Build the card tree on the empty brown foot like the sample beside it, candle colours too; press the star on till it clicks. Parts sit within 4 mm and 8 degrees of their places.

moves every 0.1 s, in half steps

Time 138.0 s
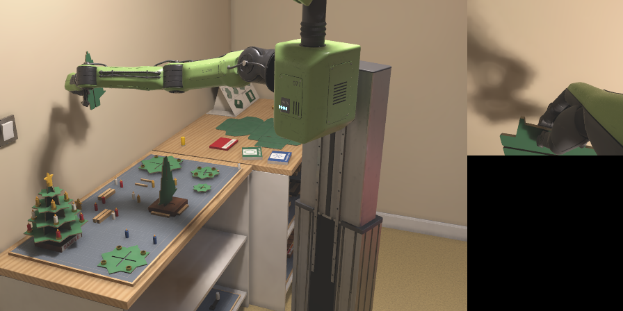C523 R368627699520551584405489529000t514542624i523554625m506555625r490543556e455606658

R502452500e500454500
R502454498e500456500
R502462498e500458500
R502470500e502464500
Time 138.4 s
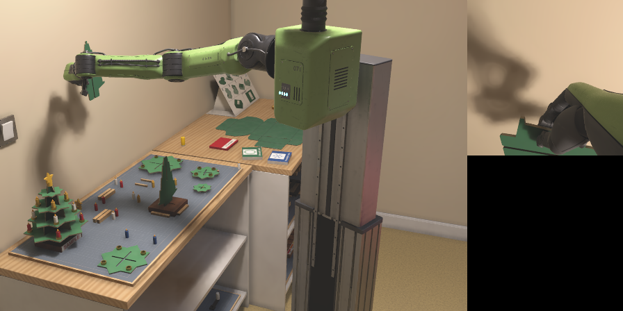C523 R368619699520551584405489529000t514542624i523554625m506555625r490543556e455597658

R500478500e500474500
R500484500t508544471i495474486e500484500
hold
hold
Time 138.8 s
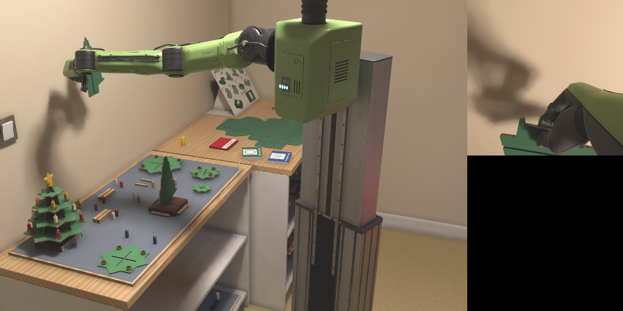C523 R368616699519551584405489529000t514542624i523554625m506555625r490543556e455593658

hold
hold
hold
B494500500
B480500500
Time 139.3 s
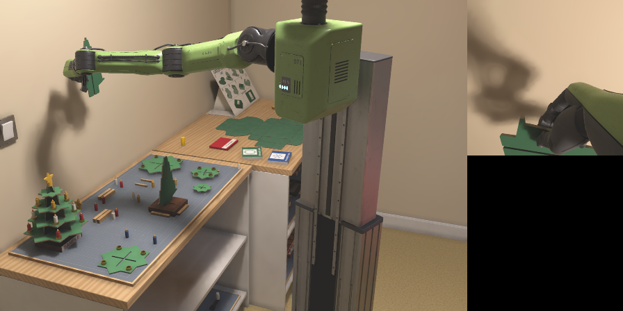C523 R368616699520551584405489529000t514542624i523554625m506555625r490543556e455593659

B464500500
B451500500
B444500500
R509494506500500502500 B442500500
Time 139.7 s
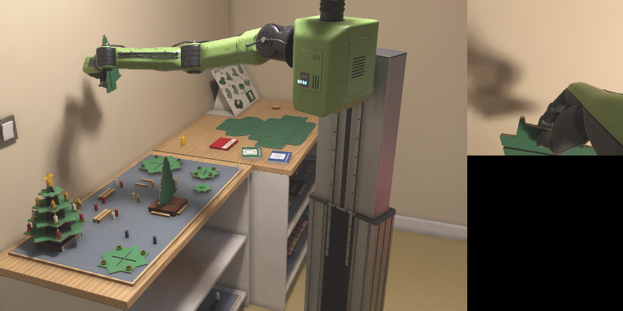C523 R384616714519551584405489529000t514542624i523554625m506555625r490543556e469593671

R500498498 B446500501
B456500501
B471500501
B487500499
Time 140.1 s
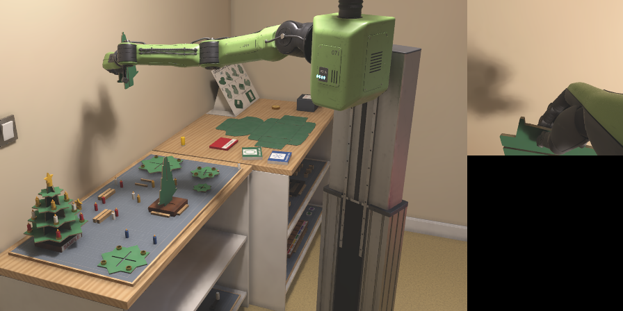C523 R396616725519552583405488529000t514542624i523554625m506555625r490543556e483593683

B498500492
B501500478
B501500461
R505498507 B500500447
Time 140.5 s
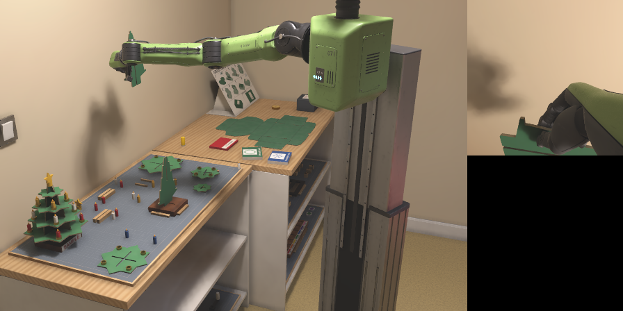C523 R403616737525551582407489536000t514542624i523554625m506555625r490543556e487593689

R510498513 B500500436
R507498509 B500500428
R502498500500500500500 B500500425
B500500426
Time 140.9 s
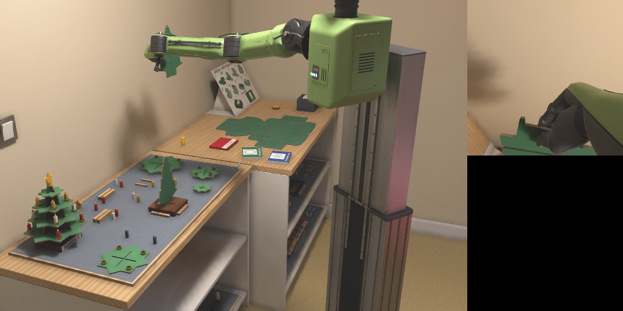C523 R434616774542551575417489554000t514542624i523554625m506555625r490543556e504593708

B500500430
B500500437
B500500448
B500500463
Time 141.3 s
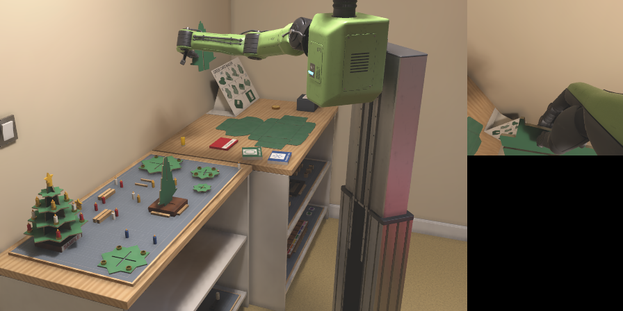C523 R464616798554551567427489568000t514542624i523554625m506555625r490543556e523593722

R497498495 B500500479
R493498491
hold
hold
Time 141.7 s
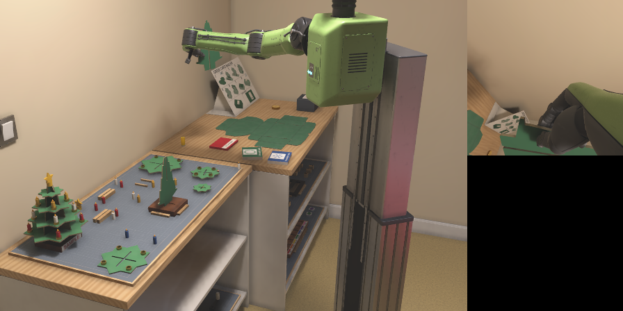C523 R467616800555551566429489569000t514542624i523554625m506555625r490543556e527593724

hold
hold
R494502495500496500500
R484504488502492499500
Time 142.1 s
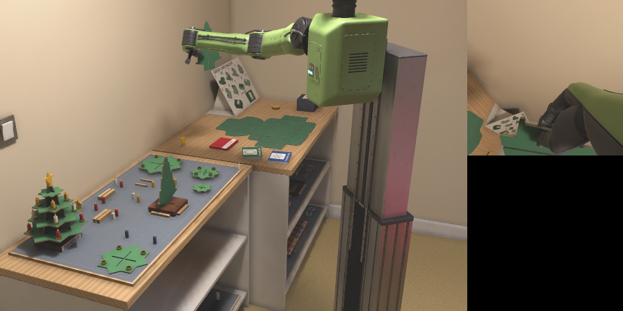C523 R466616799554551567427489568000t514542624i523554625m506555625r490543556e527593724

R466510477503482497500
R453514468503474497500
R444520458503468497500
R439524449505464496500
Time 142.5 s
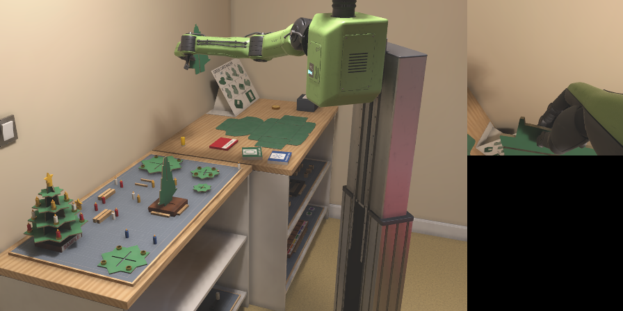C523 R456619793541548577416489552000t514542624i523554625m506555625r490543556e528595724

R439526441505462496500
R442528436503462495500
R444532431501462496500
R449534425501460496500
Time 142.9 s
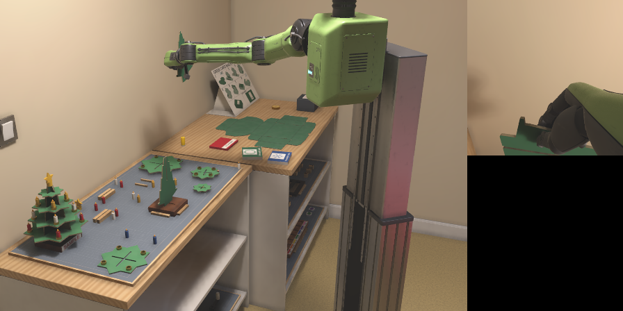C523 R444626780520546587404491527000t514542624i523554625m506555625r490543556e530598724

R454536422501460498500t508544472i494474485
R457536419499460498500
R462538413497462497500
R467538408497462497500
